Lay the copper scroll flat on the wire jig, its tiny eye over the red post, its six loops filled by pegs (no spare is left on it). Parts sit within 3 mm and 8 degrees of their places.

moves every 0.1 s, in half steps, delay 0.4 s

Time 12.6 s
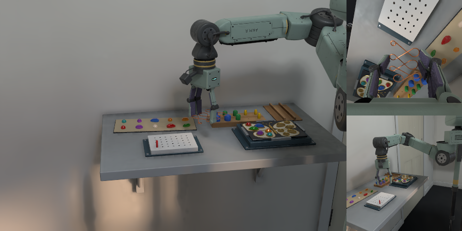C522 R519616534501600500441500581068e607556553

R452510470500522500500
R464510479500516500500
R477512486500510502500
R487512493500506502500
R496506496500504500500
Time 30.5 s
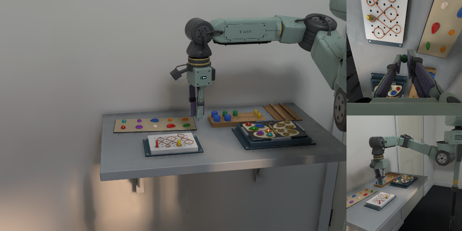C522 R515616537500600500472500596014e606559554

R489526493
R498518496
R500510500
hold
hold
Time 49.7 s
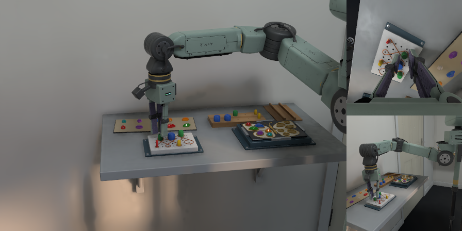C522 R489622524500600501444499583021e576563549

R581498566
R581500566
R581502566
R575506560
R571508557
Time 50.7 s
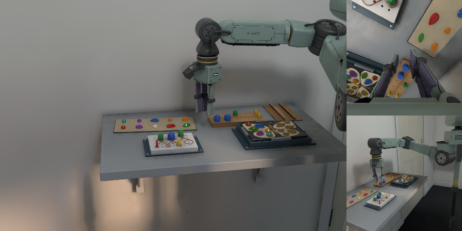C522 R526618553499600500444500583027e616564555

hold
hold
hold
R500506500
R500512500
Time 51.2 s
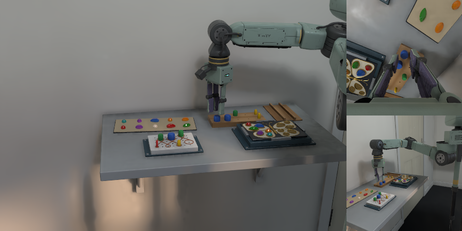C522 R534621560500600500444500583027e624566555

R500518498
R498520498
R500520500
R500516500
R500510500
R500506500
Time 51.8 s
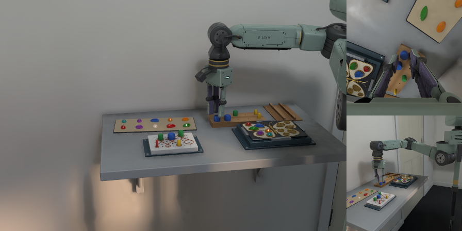C522 R534624560500600500444500583027e624567555

hold
hold
R500500500500500500488
hold
hold
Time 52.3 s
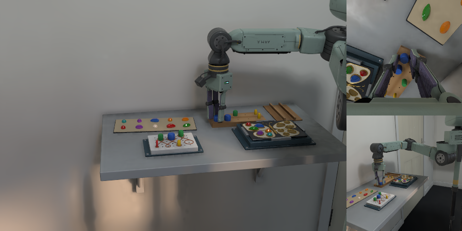C522 R534627560500600500444500583027e624568555

hold
hold
hold
R500498500500500500494
R500494500
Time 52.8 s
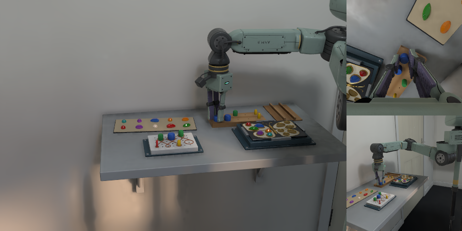C522 R534627560500600500444500583020e624568555

R500486500
R500472500
R498462496
R486460477
R473466456
R461476435
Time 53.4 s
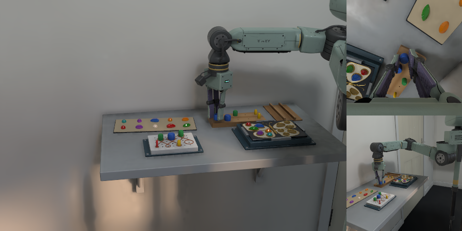C522 R534624560500600500444500583020e624567555

R454482421
R449490410
R445496408
R447502408
R449506412
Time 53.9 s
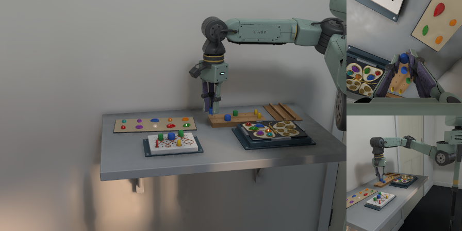C522 R528616550500600501444500583020e619562555

R456510423498500502500
R463516439
R473524456
R484528471
R493524488
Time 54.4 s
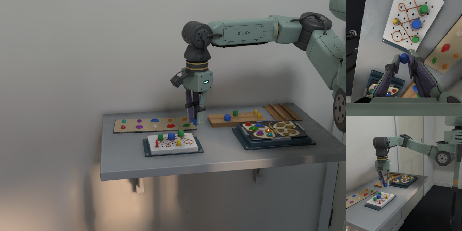C522 R514616526501600501444500583020e602559554

R498518496
hold
R500504502
hold
hold
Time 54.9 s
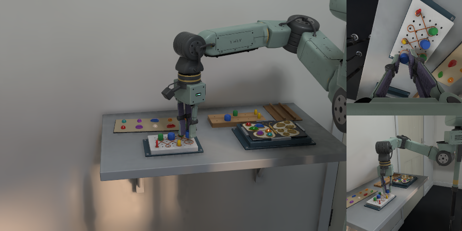C522 R509622518500600500444500583020e593560553

hold
R502502500
R502504502
R500506502
R500508500
R500508498
R500510500
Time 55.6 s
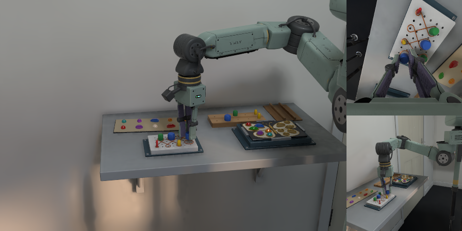C522 R510623518500600500444500583020e593561553

R500510500
R500508500
R500506500
R500504500
hold
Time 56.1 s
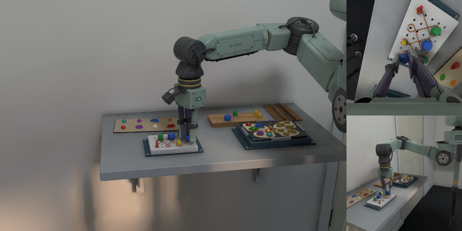C522 R510625518500600500444500583020e593561554

hold
R500502500500500500510
R500502500500500500507
hold
hold
R500494500
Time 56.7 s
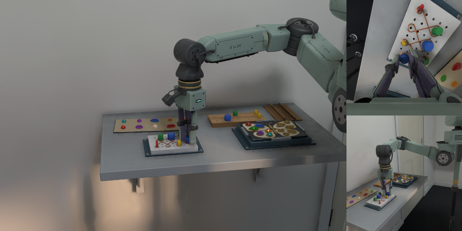C522 R510626518500600500444500583020e593562554

R500486500
R504472504
R513462511
R532460526e538492503
R558472544
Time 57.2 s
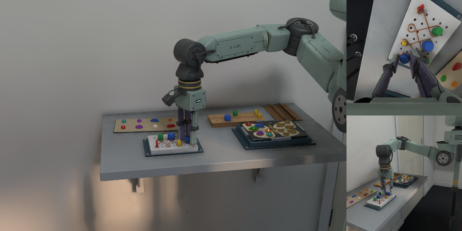C522 R510626518500600500444500583027e593562554

R579482558500500500488
R585490566
R585494566
R585498566500500498500
R589500567
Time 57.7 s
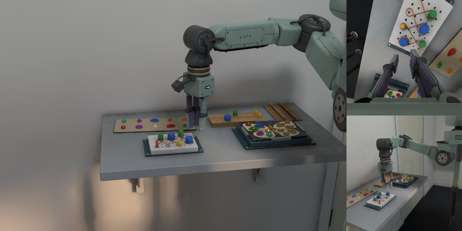C522 R518618525500600500444500583027e601560554

R589500567
R587502566
R587504568500502498500
R583506564
R579510562
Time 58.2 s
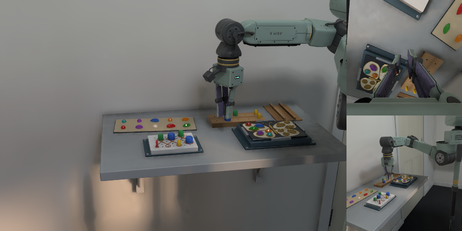C522 R541617542499600500444500583015e628562553

R568512553
R556514544
R540514531
R525514518
R511510509
